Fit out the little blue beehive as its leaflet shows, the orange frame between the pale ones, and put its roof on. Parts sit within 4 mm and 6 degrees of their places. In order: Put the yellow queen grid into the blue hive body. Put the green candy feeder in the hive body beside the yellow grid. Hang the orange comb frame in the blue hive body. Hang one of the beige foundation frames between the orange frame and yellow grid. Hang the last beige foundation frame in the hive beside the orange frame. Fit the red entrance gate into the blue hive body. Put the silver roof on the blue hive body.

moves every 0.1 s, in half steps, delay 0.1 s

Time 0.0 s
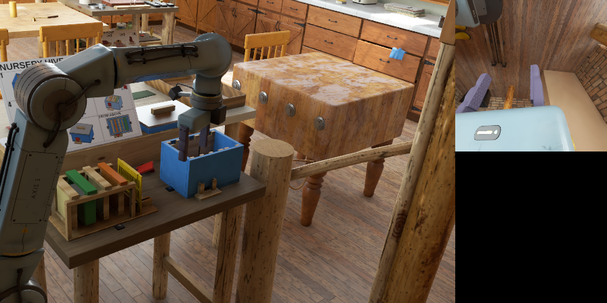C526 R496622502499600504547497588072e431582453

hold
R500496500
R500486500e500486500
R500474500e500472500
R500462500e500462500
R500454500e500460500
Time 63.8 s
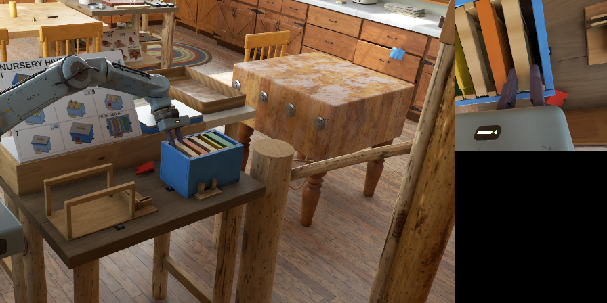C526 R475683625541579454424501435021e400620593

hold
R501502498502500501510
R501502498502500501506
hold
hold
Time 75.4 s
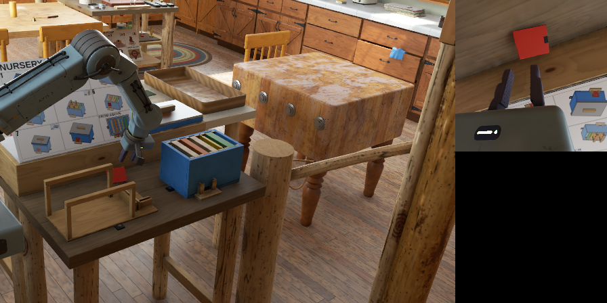C526 R432695619463590522425484436030e426591556

R490478494497508501500
R489484491497510501500e484478500
R488496493499510502500
R490504494499508502500
R498506496
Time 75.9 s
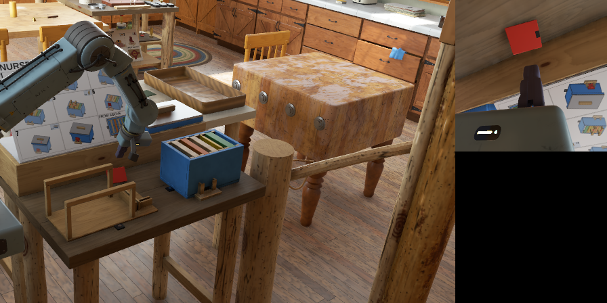C526 R429691617464590523420483442000e423587555

hold
hold
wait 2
R500506500
R500514500
R500524500
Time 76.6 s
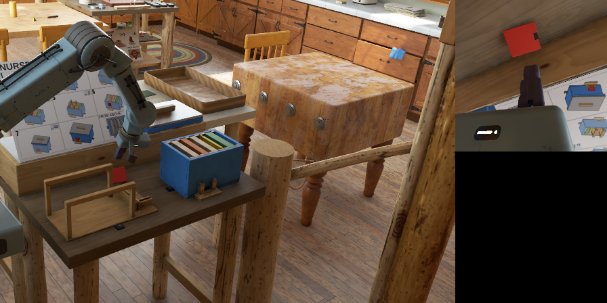C526 R429693617464590524419482444000e423587555

R500534500
R501542498
R500542500
R496532507
R491518518
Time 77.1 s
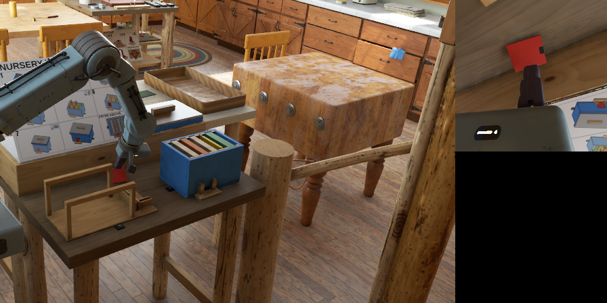C526 R429703617464590524419482444000e427595558

R486508527
R484502530
R485500526
R491498515500500500530
R498496503
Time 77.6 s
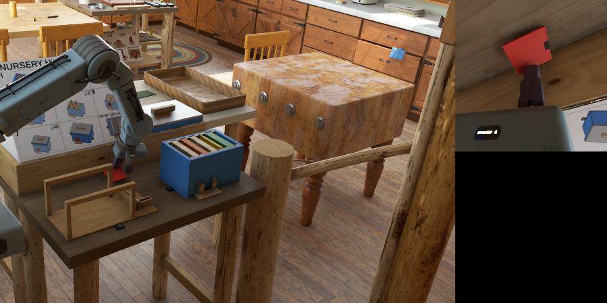C526 R425704624464590523419482444000e424597562

R503492495
R503476495
R501458498
R500452500
R500458500
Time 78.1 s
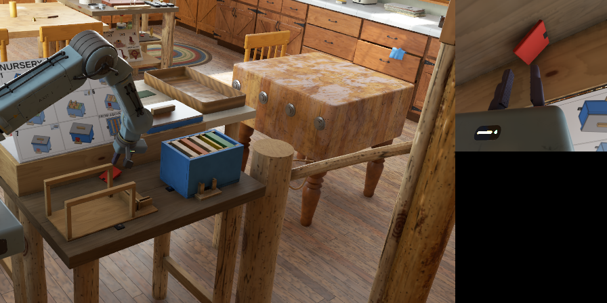C526 R426699623464590524419482444030e423593561

R500470500
R500482500
R500492500
hold
hold
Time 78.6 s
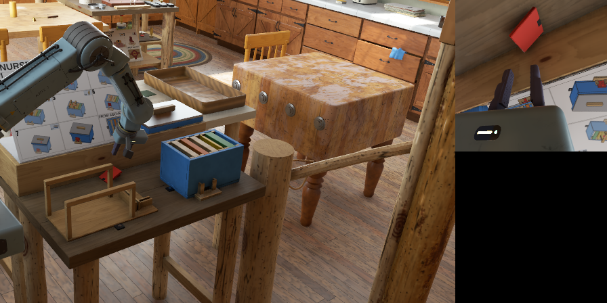C526 R426692623464590524419482444030e421588559

hold
hold
R500500500496508502540
R502500501495516504540
R504500500492528509540
R505502499487540513500
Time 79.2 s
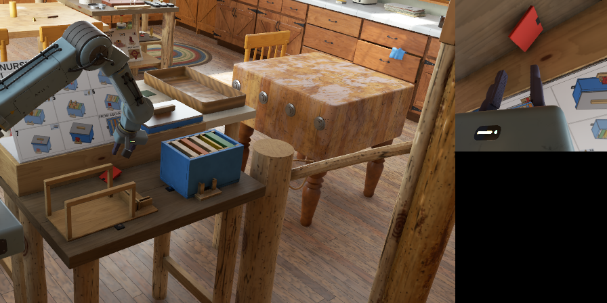C526 R426692623464590524415479452047e421588559

R506502501481554519500
R508502502477566523500e485500517
R509502501475574527500
R509502501474576528500
R512506500471574529500
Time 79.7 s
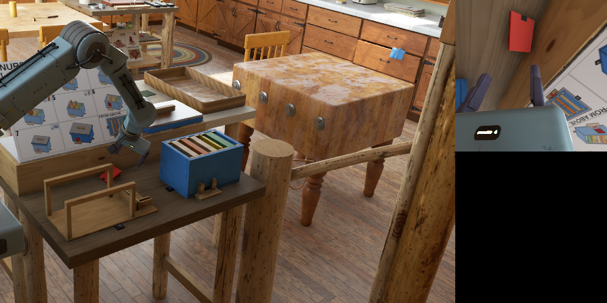C526 R428692623460587530414453520071e418588563

R511508502471574529500
R508508502472574532500
R509510501472572532500
R511512502472570532500
R509512501474564531500
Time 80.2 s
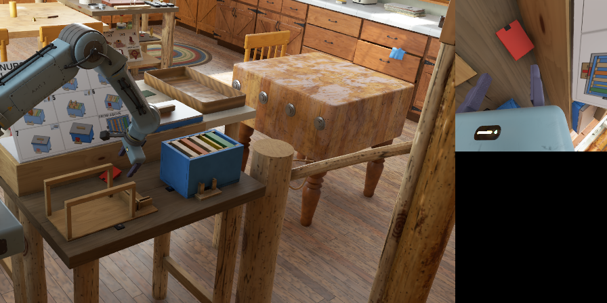C526 R431695624458584535459448575071e416590566

R507510500476556528500
R507510500478548524500
R506510501482542522500
R506512501482540522500
R506512501478546524500
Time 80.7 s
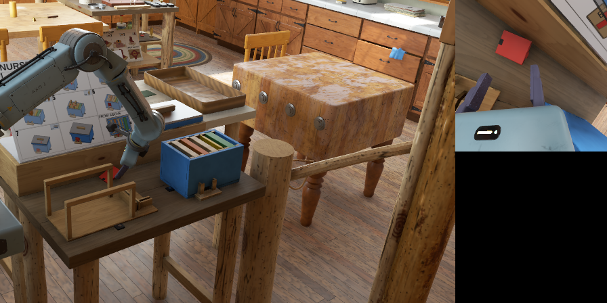C526 R433698624455580539518465592071e415595571

R507514500475552529500e490518520
R505512499476548528500
R504512500478542524500
R503508502483536520500
R504506500488528516500
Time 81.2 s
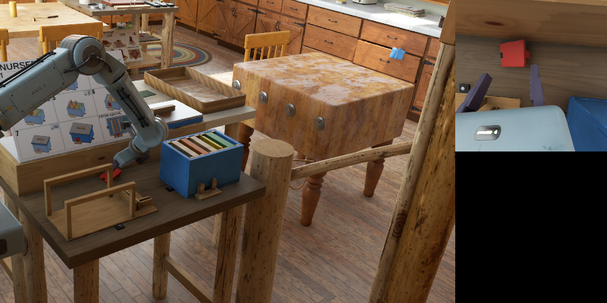C526 R434701624454578542561494579071e413599575

R503504499492518509500
R502504501494510506500
R500502500
hold
hold
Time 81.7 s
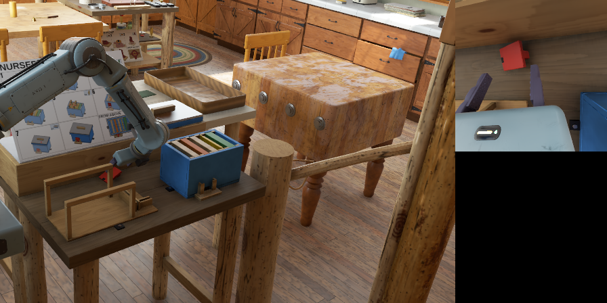C526 R435701624454577543569501573071e413600576

hold
hold
R495510504
R493522508
R488532512503500499500
R484538511
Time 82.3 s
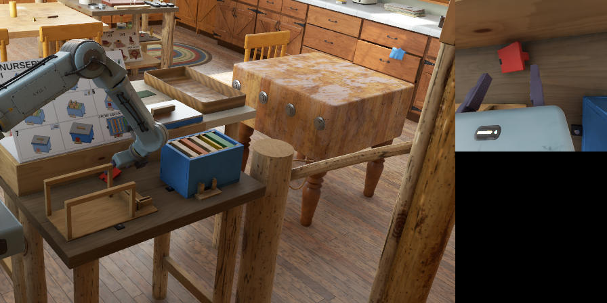C526 R433706626454577544568500573071e414603577

R480536514
R482532515
R485522510
R491514504
hold
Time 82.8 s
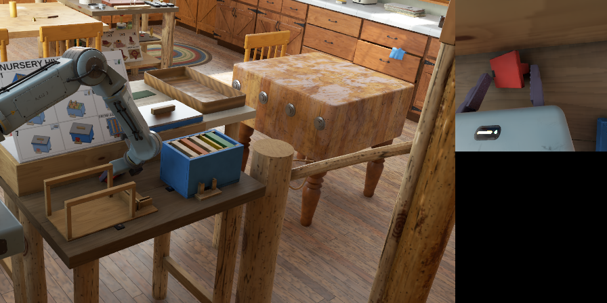C526 R429713628454577544569499573071e413608580

hold
R500500500500500500488
hold
hold
hold
hold
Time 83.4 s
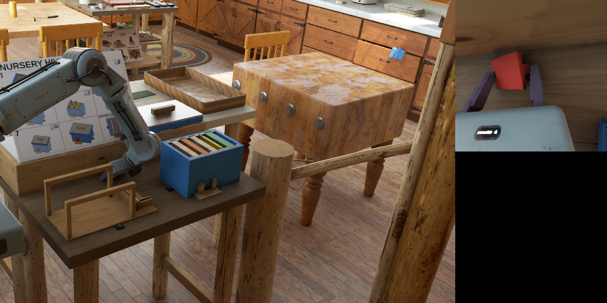C526 R429713628454577544569499573064e413608580

R500500500500500500492
hold
hold
R500488500
R501474498
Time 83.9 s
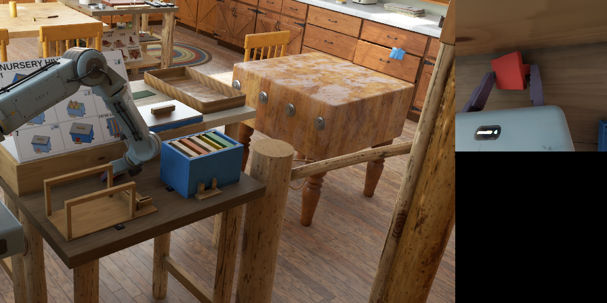C526 R429713628454577544569499573064e413607580

R501452498
R504436498
R513434489500496500500
R525448478500494500500
R547472461500490500500
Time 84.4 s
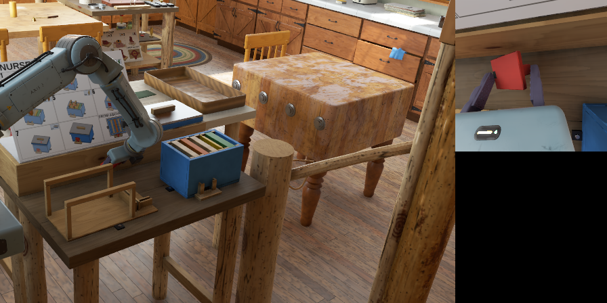C526 R431699627453577543567499574064e411597575

R563494445500486500500
R575506438500484500500
R576508436500482500500
R576508436500482500500
R576508436500482500500
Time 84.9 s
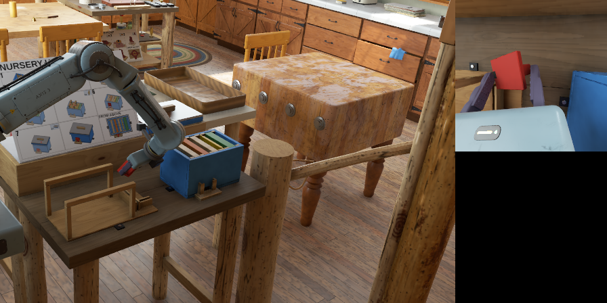C526 R449697611448577536556499583064e425603566

R577508434500482500500
R578508432500484500500
R574508435500484500500
R573508437500482500500
R567514442500484500500
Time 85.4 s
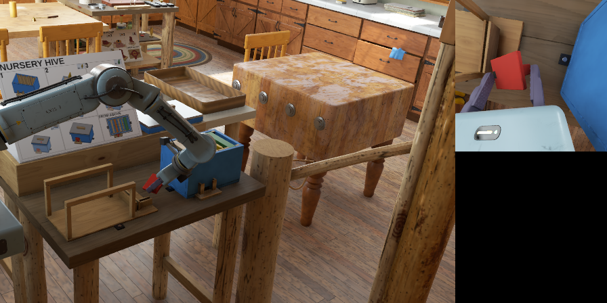C526 R471699593442577527541500591064e439616554

R557522452500488500500
R537534469500492500500
R519542484500496500500
R509534493
R503520499
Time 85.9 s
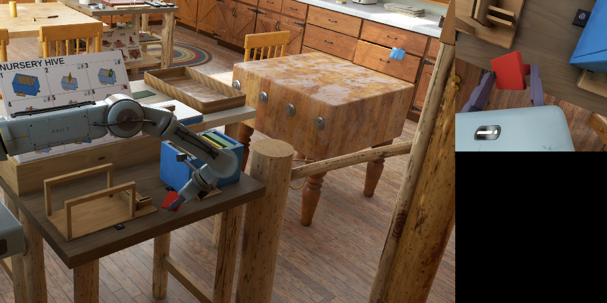C526 R482707583440577521533500594064e445631548

R500510500
hold
hold
hold
hold
R499508502
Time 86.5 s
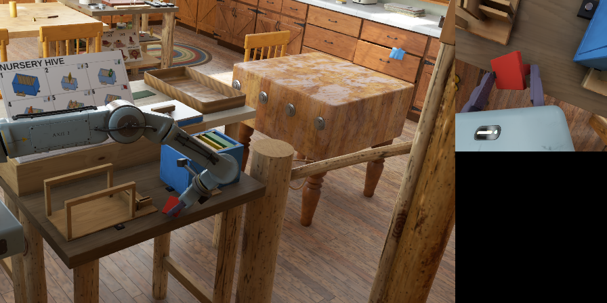C526 R482709583440577521533500594064e445631548

R499514502
R500516500
R501512498500500500510
R500508500
hold
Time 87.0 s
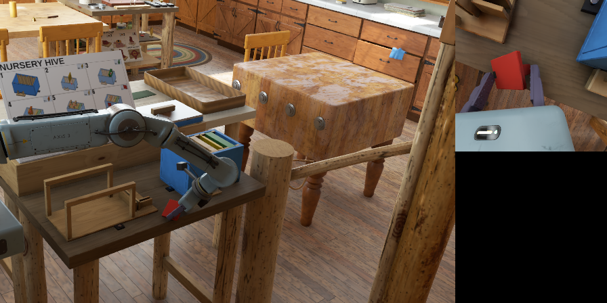C526 R482713583440577521533500594068e446634548

hold
hold
hold
R507490500
R515480498
R523470493
